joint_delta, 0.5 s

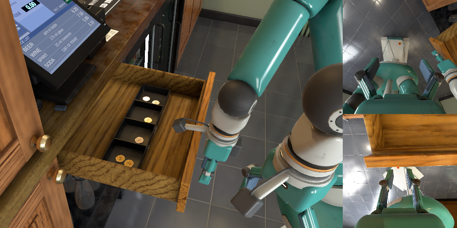R joints 7 8 133 -38 39 67, 360 -286 71, 6 -6 -100, -69 -72 0, 33. L joints -43 38 74 -14 83 47, 433 -73 244, 0 0 -100, 0 -100 0, 96. Torso joints 485. Camera 715 33 650, -44 -61 -66, -85 52 9

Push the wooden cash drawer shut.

R520517467501504479500
